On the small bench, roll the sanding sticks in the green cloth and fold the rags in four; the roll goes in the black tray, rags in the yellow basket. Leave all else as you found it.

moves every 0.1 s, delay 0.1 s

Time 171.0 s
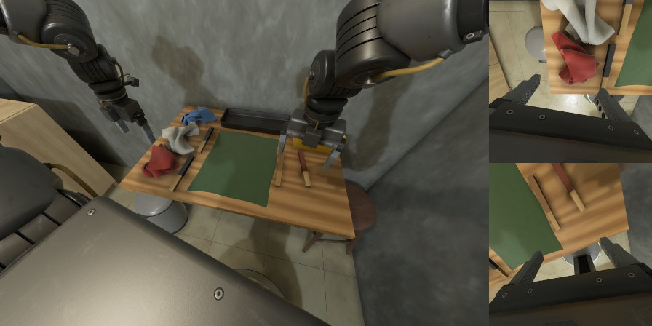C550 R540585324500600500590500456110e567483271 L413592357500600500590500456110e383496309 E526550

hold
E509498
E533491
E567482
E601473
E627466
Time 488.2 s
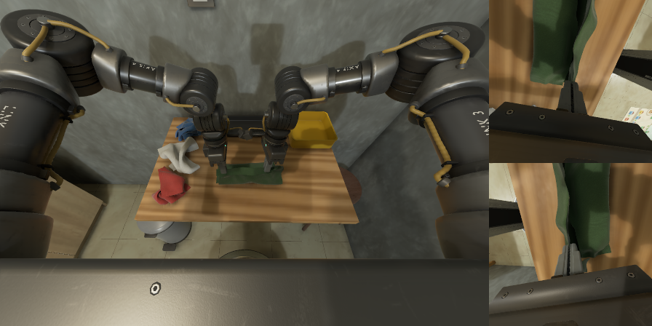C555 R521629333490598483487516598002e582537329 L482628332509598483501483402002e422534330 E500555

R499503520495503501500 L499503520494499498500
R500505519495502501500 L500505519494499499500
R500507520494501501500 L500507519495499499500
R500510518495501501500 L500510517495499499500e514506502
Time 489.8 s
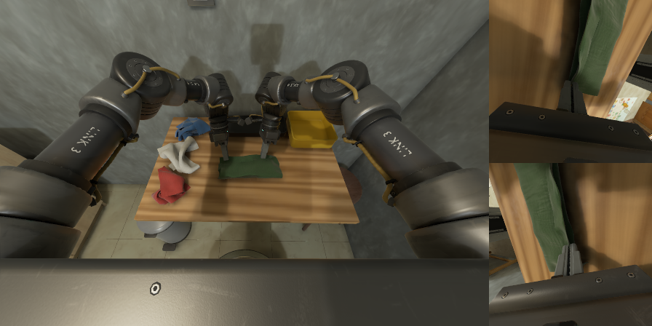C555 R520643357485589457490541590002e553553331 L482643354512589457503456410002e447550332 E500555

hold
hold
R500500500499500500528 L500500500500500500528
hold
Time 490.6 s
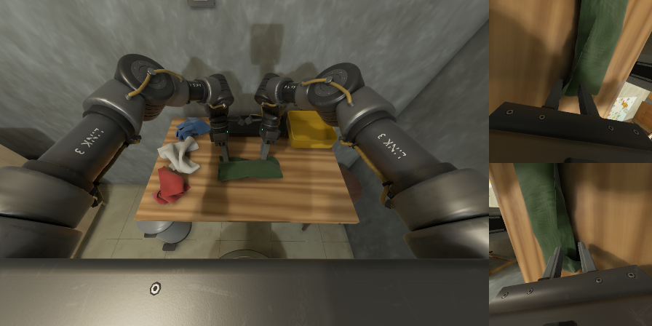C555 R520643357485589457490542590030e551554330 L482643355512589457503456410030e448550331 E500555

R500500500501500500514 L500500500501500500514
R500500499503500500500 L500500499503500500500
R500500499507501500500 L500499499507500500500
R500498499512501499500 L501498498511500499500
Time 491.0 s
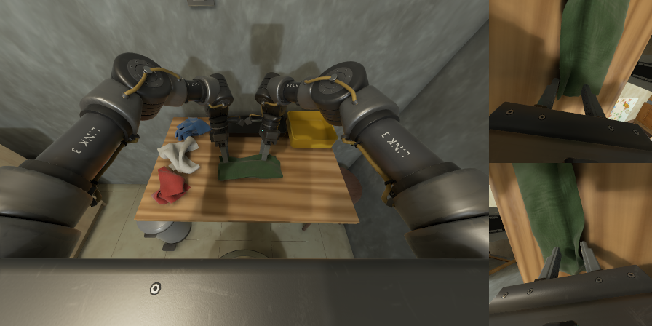C555 R520643357485590459490540591044e553553331 L482643355512590459503458409044e446550332 E500555

R499497499515501499500 L501497499515500499500
R498496499517501500500 L501497498517500499500
R498497499517501500500 L501496498518500500500
R499496500517501500500 L502496499517500500500
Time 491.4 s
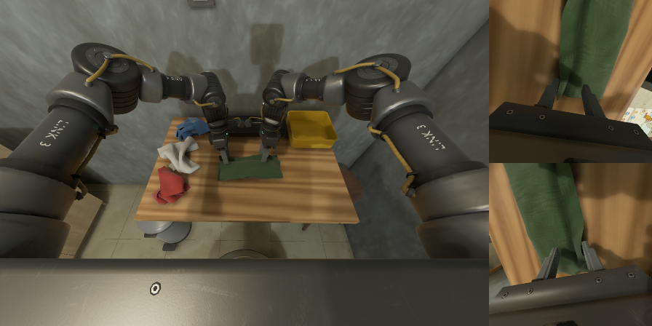C555 R520642357486597482492517598044e572549331 L482642354513597481502481402044e430545332 E500555

R499496500517501500500 L502496499517500499500
R499496500517501500500e519490498 L501496499517500499500
R498496499517501500500 L500496498517500499500
R498496498515501500500 L501496498515500499500
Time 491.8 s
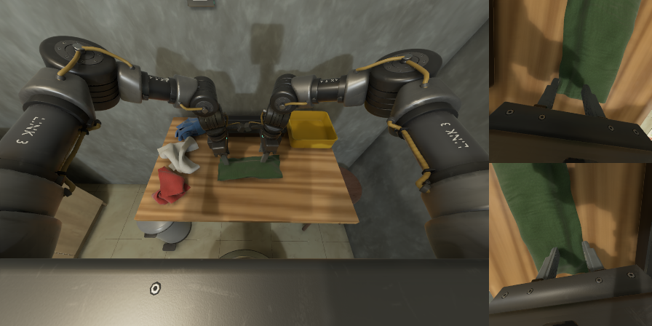C555 R519641357486599502493497600044e578548330 L483641354514599502502501400044e424543331 E500555

R499497498512501500500 L501497498512500500500
R500498500508500500500 L501498500508500500500
R500499501504500500500 L501499500504500500500
hold
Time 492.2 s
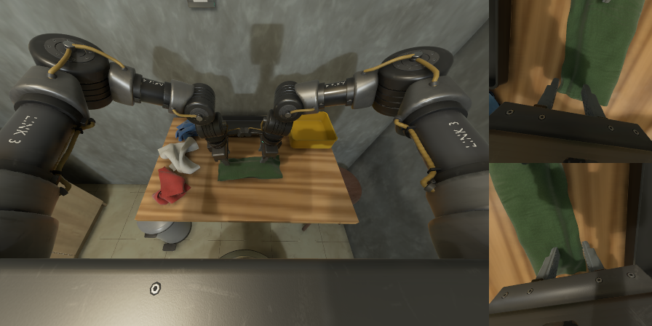C555 R519640357486598517494482598044e582546330 L483640354514598517502516401044e421542331 E500555

R500500500
hold
L500500500
R500500499500500500540 L500500500500500500540
R499500498499500500540 L501500499500500500540
R498500496498500500540 L502500497499499500540
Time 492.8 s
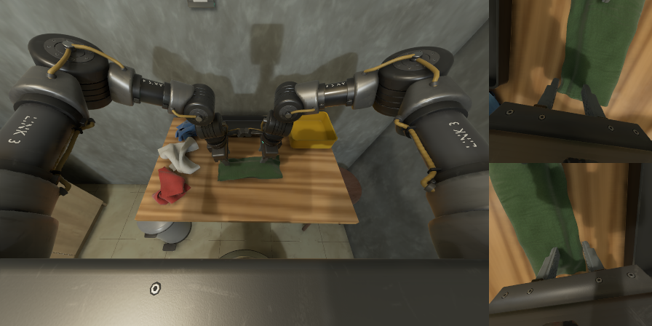C555 R519641357486597517494482598044e582546330 L483640353514598517502517401044e421542331 E500555

R496500493497500500540 L505500493497499499540
R495500490495500501540 L507500490495499499539
R493500487494500501532 L508501489494499499500
R493500487493500501500 L508501489494499499500
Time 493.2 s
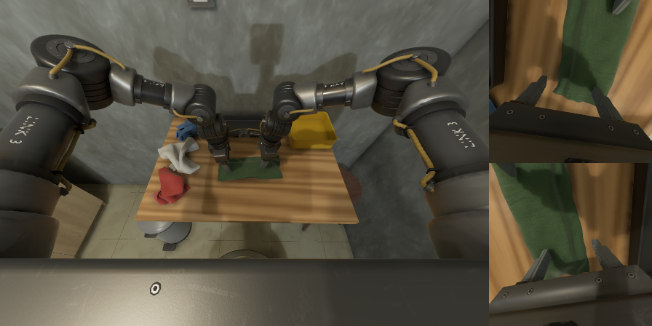C555 R518641354486598513494486599087e581546330 L485640351515598514504513401094e422542331 E500555

R493501487493499501500 L508500489494499499500
R493501487493500502500 L508500489494499499500
R493503487494500502500 L508503489495499499500
R494505489495500501500 L507507491495499499500e505504501
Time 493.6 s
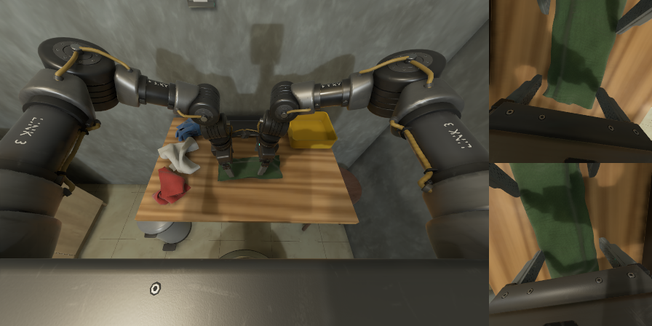C555 R515641349484599504494495600104e580548330 L488641347516599506505505400104e424543331 E500555

R496509493 L504510494
R497511496498500500500 L501512498
R499513498 L500513499
R500513500 L500512500
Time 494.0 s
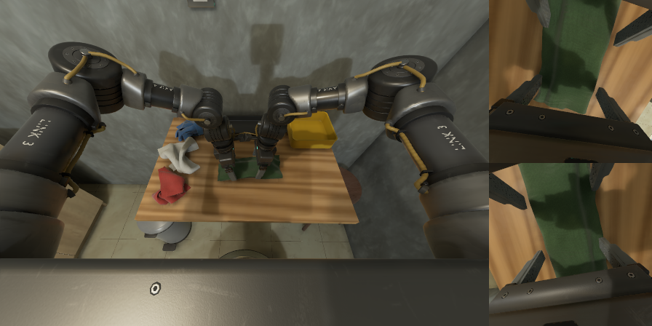C555 R513644346483599500494499600104e579550331 L490644344517599501506500400104e426545332 E500555

R501512500 L500511500
R500510500 L500510500
R500508500 L500507500
R500505501500500500497 L500504500500500500497
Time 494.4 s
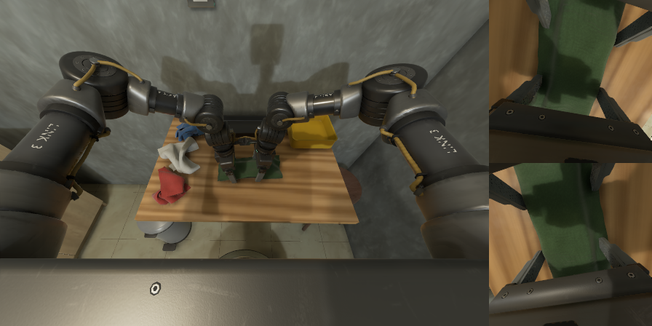C555 R513649346483598499494500600104e578554331 L490649344517599501506500400104e426549332 E500555

R500502501500500500497 L500502501
R500500502500500500497 L500500502500500500497
R500499503500500500497 L500499503
R500499504500500500497 L499499503500500500497
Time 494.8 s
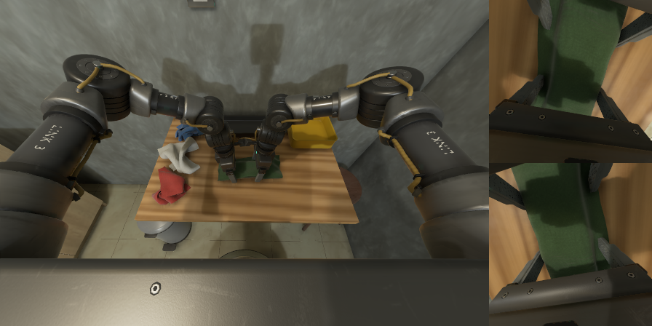C555 R513650346483598499494500600101e578555331 L490650345517599501506500400098e426550332 E500555

R500499501
R500499498500500500497 L500499499500500500497
R500499496 L500499497
R500500496500500500497 L501500496500500500497
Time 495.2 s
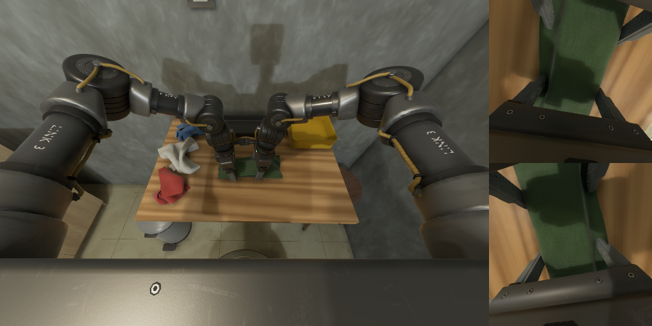C555 R513650346483598499494500600095e578555331 L490649345517599501506500400092e426550332 E500555

R500500496 L500500496
R501500497500500500497 L500500495500500500497
R501500498
R500500499500500500497 L500500499500500500497
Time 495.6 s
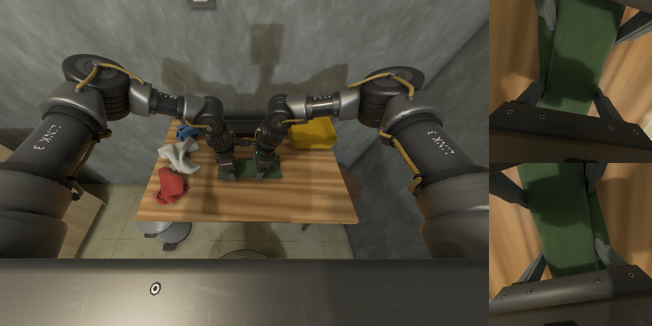C555 R513650345483598499494500600089e578555331 L490649344517599501506500400086e426550332 E500555

hold
R500500499500500500497 L500500500500500500497
hold
R500500499500500500497 L500500499500500500497
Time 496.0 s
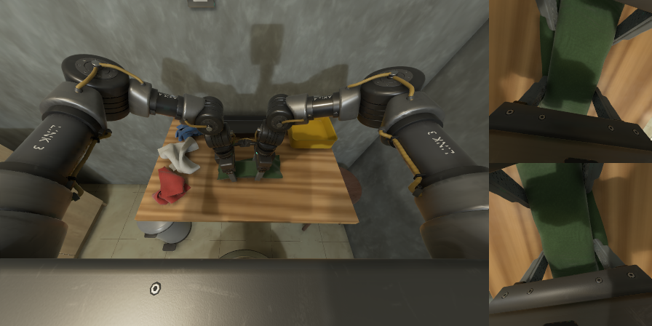C555 R513650345483598499494500600084e578555331 L490649344517599501506500400080e426550332 E500555

hold
R500500500500500500497 L500500499500500500497
Re499495500 L500500500
R500500500500500500497 L500500500500500500497
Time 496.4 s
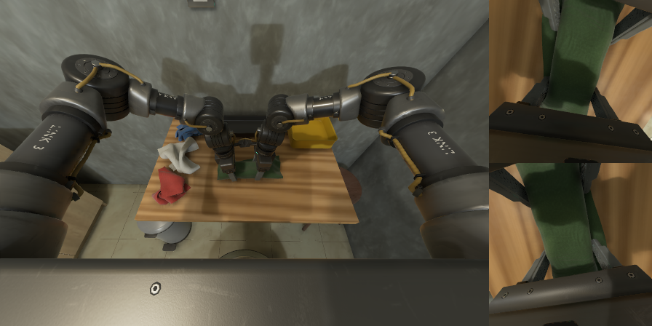C555 R513650345483598499494500600078e578555331 L490649343517599501506500400075e426550332 E500555

hold
R500499500500500500497 L500500500500500500497
R500499500
R500500500500500500497 L500500500500500500497
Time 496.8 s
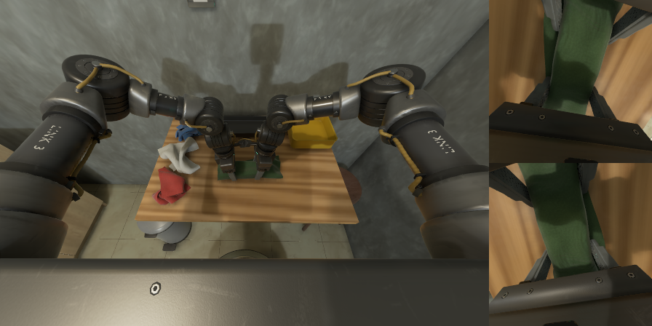C555 R513650345483598499494500600072e578554331 L490650343517599501506500400069e426550332 E500555

hold
R500500500500500500497
R500501500500500500497 L500501500500500500497
hold
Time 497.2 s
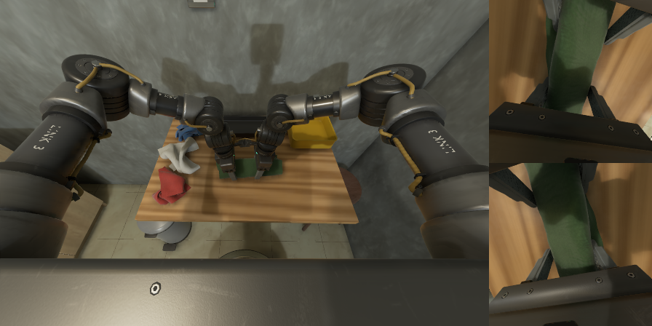C555 R513650345483598499494500600068e578554331 L490649344517598501506500400068e426550332 E500555

R500501500500500500497 L500501500500500500497
hold
hold
R501502500
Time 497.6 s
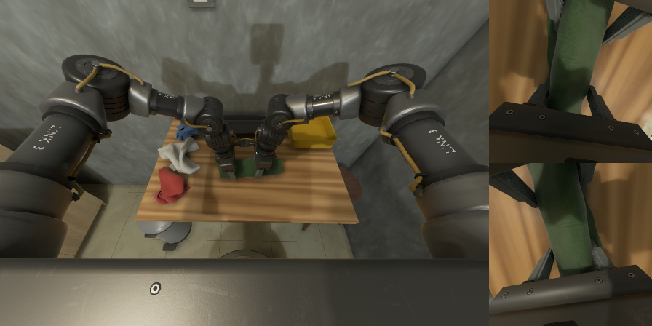C555 R513649345482598499494500600064e578554331 L490649344517598501506500400064e426550332 E500555

hold
hold
R500500500 L500500500
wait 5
R500501500500500500497 L500501500500500500497
R500502500
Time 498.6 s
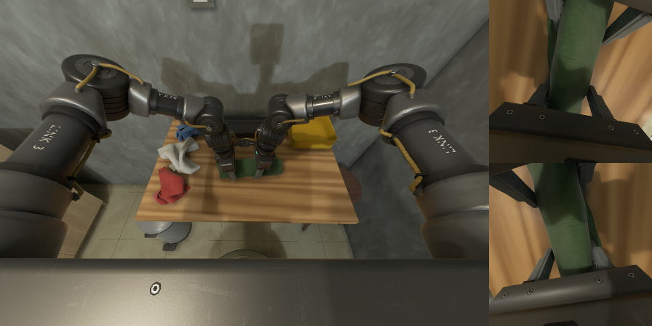C555 R513649345483598499494500600063e578554331 L490649343517599501506500400064e426550332 E500555

R500502500500500500497 L500501500500500500497
R500502501500500500497 L500501501500500500497
hold
R500502500500500500497 L500502499500500500497
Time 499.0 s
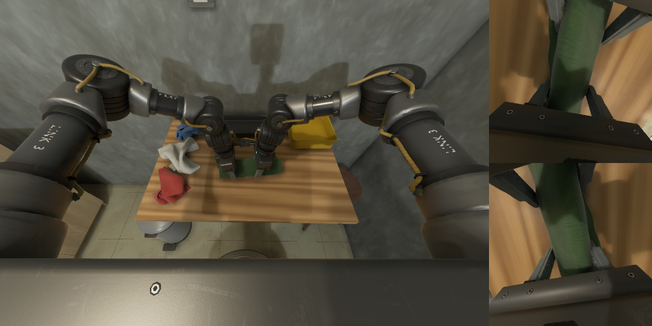C555 R513649345482598499493500600062e578554331 L490649344517598501506500400061e426550332 E500555

R500502499500500500497 L500502499500500500497
R501502498500500500497 L500502498500500500497
R501502499500501500497 L500500500500500500497
hold
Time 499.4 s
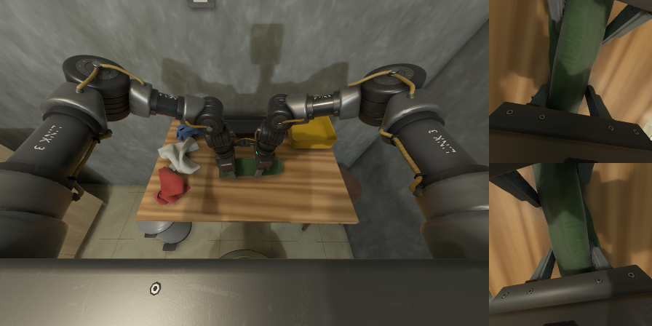C555 R513649345482598499493500600057e578554331 L490650344517598501506500400056e426550332 E500555

R500501500500500500497 L500500500500500500497
hold
R500501500500500500497 L500500500500500500497
hold
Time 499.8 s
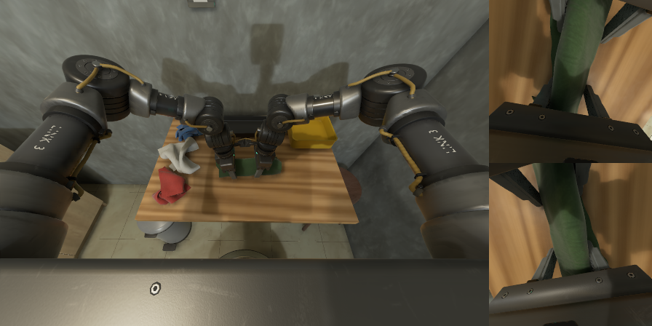C555 R513649345482598499493500600052e578554331 L490650343517599501506500400051e426550332 E500555

R500502500500500500497 L500500500500500500497
L500501500
R500501500500500500497 L500501500500499500497
hold
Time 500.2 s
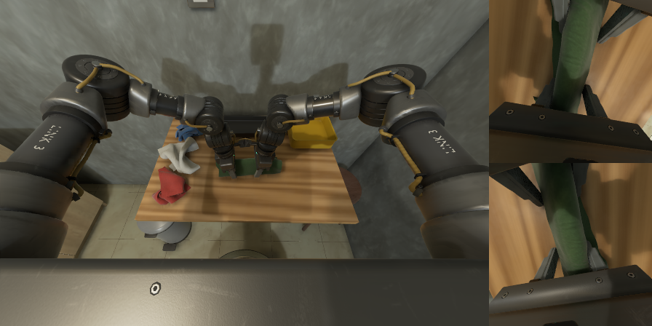C555 R513650345482598499493500600047e578554331 L490650343517599501506500400046e426550332 E500555

R500501501500500500497 L500501500500500500497
hold
R500501500500500500497 L500501500500500500497
hold
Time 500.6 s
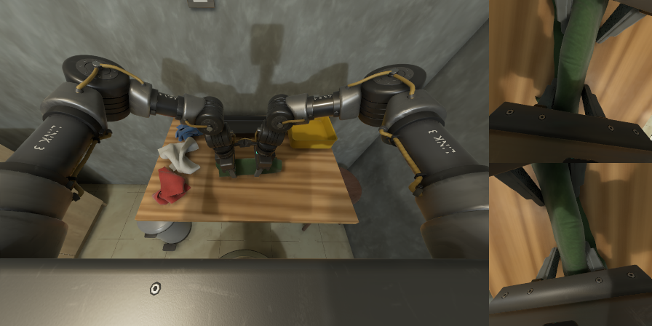C555 R513649345482598499493500600042e578554331 L490650344517599501506500400041e426550332 E500555

hold
hold
hold
R500500500
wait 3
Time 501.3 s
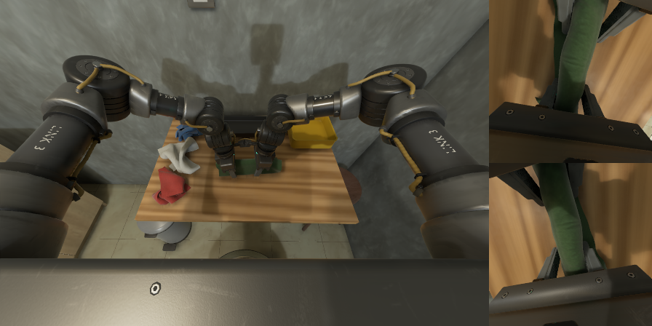C555 R513649345482598499493499600042e578554331 L490650343517599501506500400041e426550332 E500555

hold
R500500500500500500497 L500500500500500500497
R500500500500500500497 L500500500500500500497
R500500500500500500497 L500500500500500500497
R500501500500500500497
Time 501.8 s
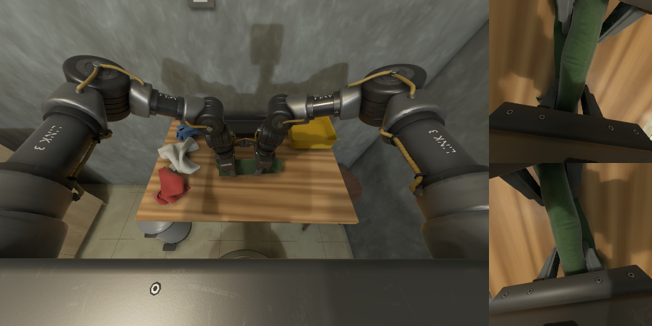C555 R513649345482598499493499600038e578554331 L490650343517599501506500400035e426550332 E500555

R500501500500500500497 L500500500500500500497
hold
R500500499500500500497 L500500500500500500497
hold
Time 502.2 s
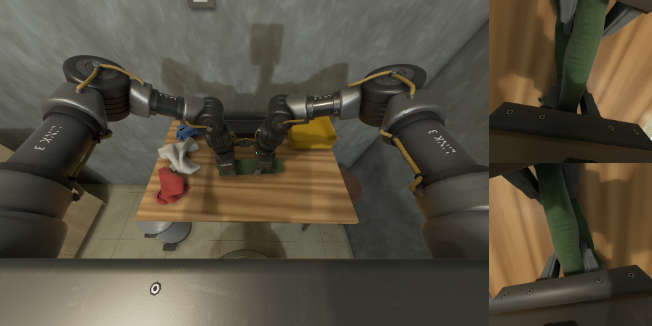C555 R513649345482598500493499600033e578554331 L490650343517599501506499400030e426550332 E500555

R500500500500500500497 L500500500500500500497
hold
R500501500500500500497 L500500500500500500497
hold
